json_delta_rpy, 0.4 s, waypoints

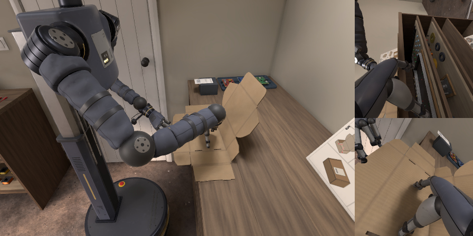R 496 -41 874, 1 4 -100, -1 100 4, 96, tips 15 -13 123, 23 105 125, 6 107 125, -10 40 66, -21 39 60. L 322 75 818, 75 3 -66, -18 97 -15, 96, tips 15 12 123, 24 -106 124, 6 -106 125, -10 -40 66, -21 -39 60. Base. Camera 398 -736 1439, -3 83 -55, 100 0 -5

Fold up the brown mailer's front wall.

{"right": {"position": {"x": 1.4, "y": -1.2, "z": -16.9}, "rotation": {"roll": -1.1, "pitch": 0.4, "yaw": 0.1}, "grip": 0.93, "thumb": {"thumb_x": -4.7, "thumb_y": 15.2, "thumb_z": 3.7}, "index": {"index_x": 0.9, "index_y": 0.9, "index_z": 0.2}, "middle": {"middle_x": -2.1, "middle_y": -6.9, "middle_z": 2.1}, "ring": {"ring_x": -0.3, "ring_y": -0.1, "ring_z": 1.1}, "little": {"little_x": 0.2, "little_y": 0.0, "little_z": 0.1}}, "left": {"position": {"x": 11.7, "y": 0.9, "z": 38.7}, "rotation": {"roll": 0.1, "pitch": 0.6, "yaw": -0.1}, "thumb": {"thumb_x": 0.0, "thumb_y": -0.3, "thumb_z": 0.1}, "index": {"index_x": 0.0, "index_y": 0.1, "index_z": 0.3}, "middle": {"middle_x": -0.2, "middle_y": 0.3, "middle_z": 0.1}, "ring": {"ring_x": -0.1, "ring_y": -0.2, "ring_z": 0.1}, "little": {"little_x": -0.2, "little_y": -0.5, "little_z": 0.1}}, "base": {"forward": -0.4, "left": 0.0, "turn_left": 0.0}}
